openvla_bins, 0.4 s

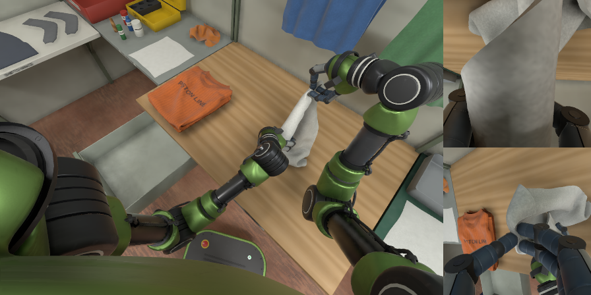R 262 -166 551, -10 -2 99, 57 82 7, 0, tips 0 -8 142, 12 8 145, -12 9 145. L 242 -36 731, 66 -7 75, -54 -73 42, 0, tips 0 7 142, 12 -8 145, -12 -7 144. Base. Head 15 60. Camera 1557, 0 -50 -87

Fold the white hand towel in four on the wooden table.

128 122 123 129 129 127 0 128 128 128 128 128 128 128 128 128 120 127 116 130 125 126 0 128 128 128 128 128 128 128 128 128 128 128 128 128 128
